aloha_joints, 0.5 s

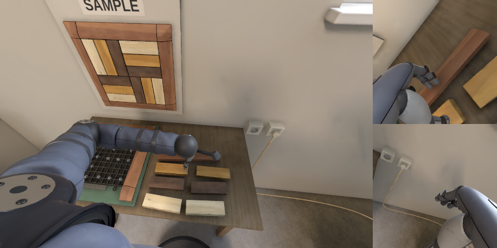R joints 102 95 -69 134 -91 86 -141, 381 -360 386, 0 0 -100, 100 0 0, 96, tips 15 -12 123, 21 106 124, 4 106 125, -13 107 122, -28 104 102. L joints 51 43 -80 120 29 -93 83, 434 167 56, -19 9 -98, -97 -20 17, 57, tips 15 -12 125, 24 -84 126, 6 -84 126, -10 -40 66, -22 -39 60. Torso joints 763. Base. Head 24 47. Camera 123 32 654, 62 28 -73, 41 -91 0
[0.889, 0.756, -1.403, 2.095, 0.506, -1.621, 1.454, 0.60, 0.015, -0.012, 0.125, 0.024, -0.084, 0.126, 0.006, -0.084, 0.126, -0.010, -0.040, 0.066, -0.022, -0.039, 0.060, 1.778, 1.652, -1.205, 2.331, -1.595, 1.495, -2.456, 1.00, 0.015, -0.012, 0.123, 0.021, 0.106, 0.124, 0.004, 0.106, 0.125, -0.013, 0.107, 0.122, -0.028, 0.104, 0.102, 0.763, 0.000, 0.000, 0.000, 0.419, 0.820]

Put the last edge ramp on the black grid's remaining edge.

[0.894, 0.768, -1.291, 1.937, 0.660, -1.525, 1.523, 0.58, 0.015, -0.012, 0.124, 0.024, -0.082, 0.126, 0.006, -0.083, 0.126, -0.010, -0.040, 0.065, -0.021, -0.039, 0.060, 1.777, 1.655, -1.207, 2.333, -1.596, 1.493, -2.456, 1.00, 0.015, -0.012, 0.123, 0.021, 0.106, 0.124, 0.004, 0.106, 0.125, -0.013, 0.107, 0.122, -0.028, 0.104, 0.102, 0.764, 0.000, 0.000, 0.000, 0.419, 0.820]
